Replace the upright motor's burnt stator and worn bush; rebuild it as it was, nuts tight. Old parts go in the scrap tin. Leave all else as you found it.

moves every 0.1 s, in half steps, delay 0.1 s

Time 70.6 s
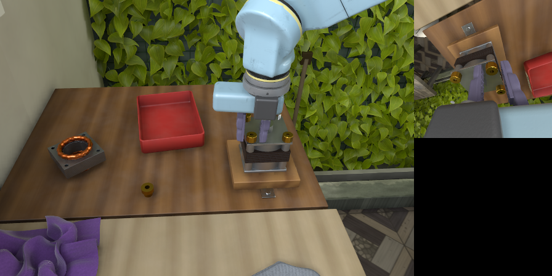C539 R523593361500600500402500518025e591505336

R494500489500606500500
R493500490502608499500
R491500494502608499500
R489500496500606500500
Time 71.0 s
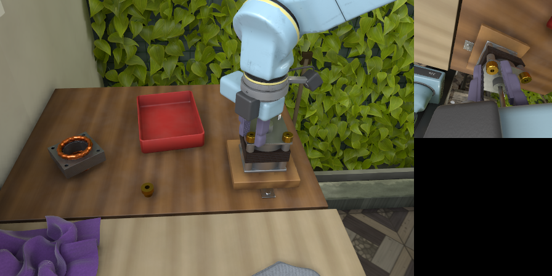C539 R522593359500600500445500583025e588505331

R489500498500606500500
R489500498500608500500
R488500501500612500500
R488500504500614500500
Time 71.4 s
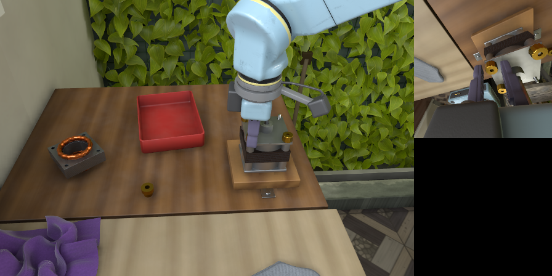C539 R519593359500600500523500597025e585506326

R488500507499618498500
R492500509499616498500e473516470
R494502512502618499500
R496500511502616499500
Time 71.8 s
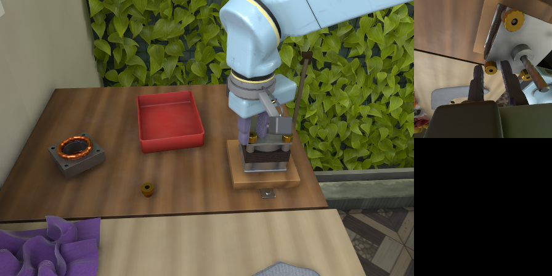C539 R517593360500600500589500545025e580508320

R500500513500618500500
R504502512500618500500
R504502512500618500500
R506500511500616500500
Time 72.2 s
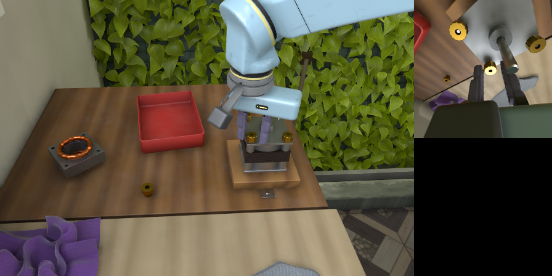C539 R517593363500600500591500459025e575512314

R509500508500618500500
R511500504500618500500
R511500504500616500500
R512500503500616500500
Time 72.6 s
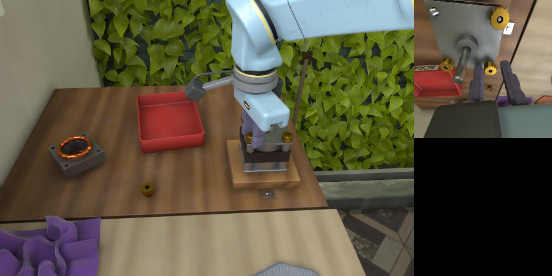C539 R519593365500600500525500403025e570516307

R512502499500616500500e468538454
R512500496500618500500
R510500493500612500500
R506500491500596500500
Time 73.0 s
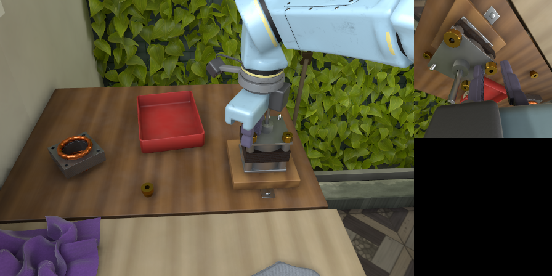C539 R522593364500600500441500419025e563524297

R500502490500572500474
R499502496500538500500
R497500500500506500500
R497500500500476500500
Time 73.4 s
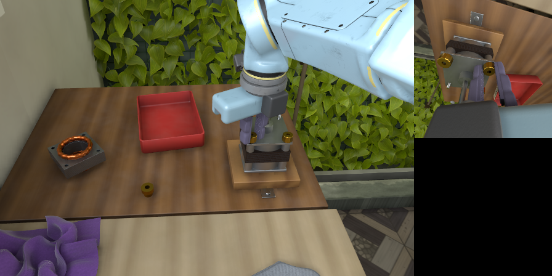C539 R522593363500600500413500451016e559531291

R497500502500450500500
R495500504500418500500
R494500505500394500500
R492500503500382500500
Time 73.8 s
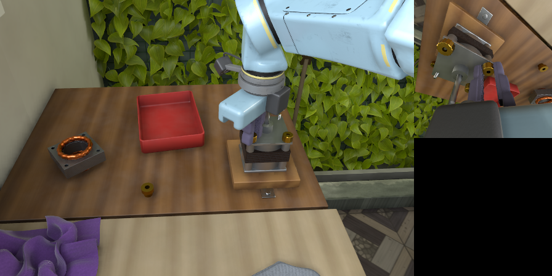C539 R521593363500600500444500417015e562526295

R491500502500382500500
R492500499500382500500
R492500496500382500500
R492500496500384500500
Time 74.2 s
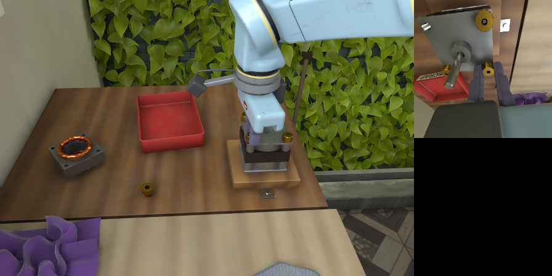C539 R519593364500600500529500404015e569517304

R492500493499382498500
R494500492499382498500
R497500490498382501500
R499500488497384500500
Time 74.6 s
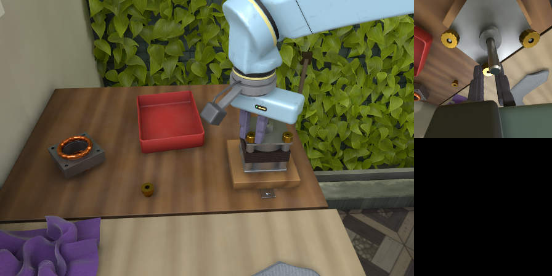C539 R518593363500600500593500462015e575512312

R500500490499384498500
R502500489499384498500
R504500489499382498500
R506500491500384500500
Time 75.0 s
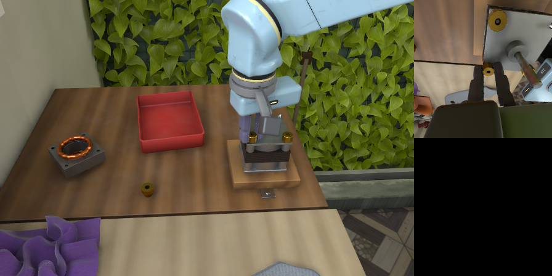C539 R518593361500600500588500547015e579509319

R508500491498388501500
R508500494499390498500
R509500496499390498500
R510500497499388498500
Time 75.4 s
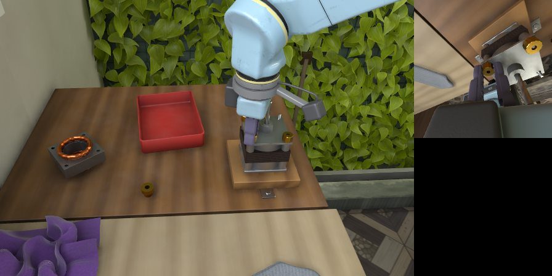C539 R519593360500600500522500597015e584507325

R510500500500388500500
R510500500500390500500
R510500503499392498500
R508500504499394498500
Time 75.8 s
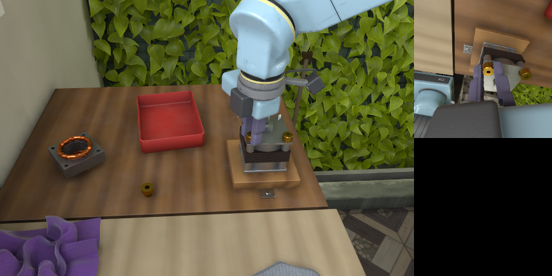C539 R521593360500600500442500581015e588505330

R506500505499394498500
R505500506499394498500
R503498508498396501500
R502498506498394501500e507500520
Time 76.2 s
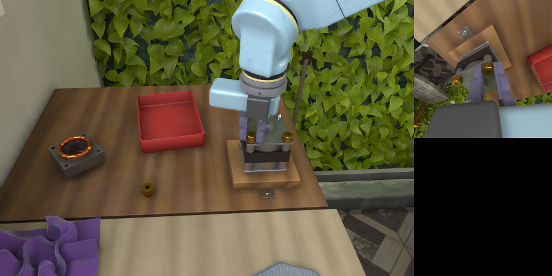C539 R522593361500600500401500515015e590505336

R500496507500394500500
R498496507500396500500
R498494504500416500500
R498496504500440500500
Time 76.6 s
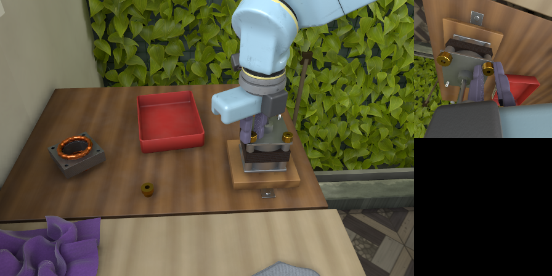C539 R521592363500600500419500442015e592506341

R500500503499468498500
hold
hold
hold
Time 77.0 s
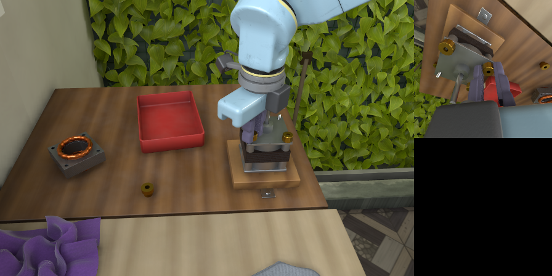C539 R521592363500600500433500426015e592506343

R500490500500516500500
R499480498500530500500
R498470497501530502500
R493470498500530500500
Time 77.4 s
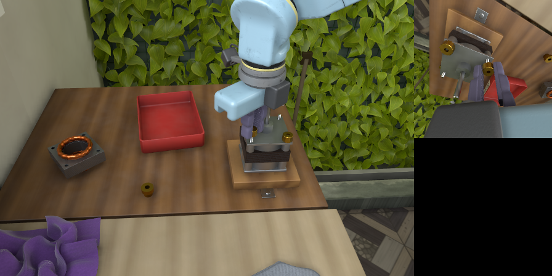C539 R521589363500600500423500436015e592506342

R483478498500552500500
R472492499500580500500
R465506496500596500500
R465516496500600500500
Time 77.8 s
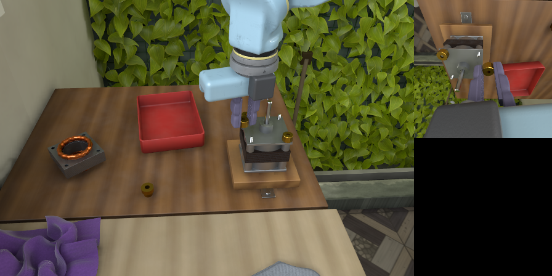C539 R517586362500600499402500478015e590506339

R462522496502604499500
R462524496502604499500
R462526496500604500500
R465524496500606500500
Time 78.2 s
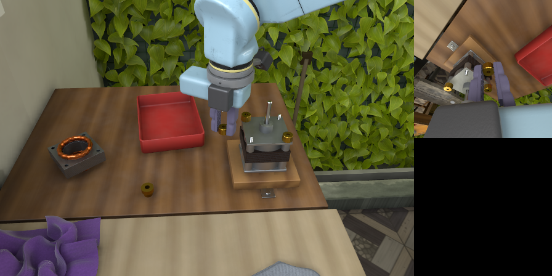C539 R509590362501600500415501553015e581510336

R465526496502606499500
R462530496502608499500
R462536496500608500500
R462542496501608502500
